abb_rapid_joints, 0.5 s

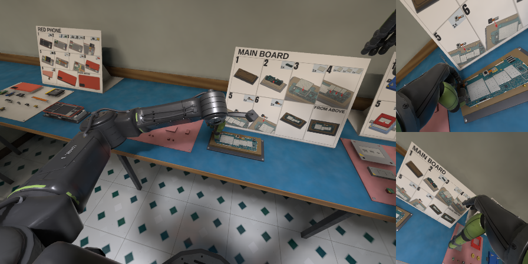R joints 113 43 -67 81 -102 101 -144, 533 -254 326, 0 0 -100, 100 0 0, 96, tips 15 -12 123, 21 106 124, 4 106 125, -13 107 122, -28 104 102. L joints 74 27 -73 103 43 -91 71, 533 65 16, 0 0 -100, -100 -5 0, 4, tips 17 -33 107, 18 -61 108, 6 -44 74, -10 -40 66, -21 -39 60. Torso joints 230. Base. Head 16 44. Camera 101 22 442, 69 20 -70, 27 -96 0
T_ROB_R: MoveAbsJ [113.2,42.6,-67.3,81.4,-102.2,101.4,-144.4], vmax, fine, tool0;
T_ROB_R: g_MoveTo 96.0;
T_ROB_R: Set_thumb [14.9,-11.9,123.1];
T_ROB_R: Set_index [21.1,105.6,124.2];
T_ROB_R: Set_middle [3.9,106.2,125.3];
T_ROB_R: Set_ring [-12.6,106.7,121.6];
T_ROB_R: Set_little [-28.2,104.3,102.2];
T_ROB_L: MoveAbsJ [74.3,26.5,-73.1,102.7,42.6,-91.5,71.4], vmax, fine, tool0;
T_ROB_L: g_MoveTo 4.0;
T_ROB_L: Set_thumb [17.5,-33.4,106.5];
T_ROB_L: Set_index [18.2,-60.9,108.2];
T_ROB_L: Set_middle [6.4,-43.8,74.3];
T_ROB_L: Set_ring [-9.5,-40.2,66.0];
T_ROB_L: Set_little [-21.0,-38.7,59.7];
Set_torso [229.6];
Set_base [0.0,0.0,0.0];
Set_head [15.9,44.1];

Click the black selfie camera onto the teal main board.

T_ROB_L: MoveAbsJ [75.0,26.3,-72.5,102.4,43.3,-92.1,70.9], vmax, fine, tool0;
T_ROB_L: Set_thumb [17.5,-33.5,106.5];
T_ROB_L: Set_index [18.2,-60.8,108.1];
T_ROB_L: Set_middle [6.4,-43.9,74.5];
T_ROB_L: Set_ring [-9.6,-40.2,65.5];
T_ROB_L: Set_little [-20.7,-38.7,59.7];
Set_base [0.0,-0.1,0.0];
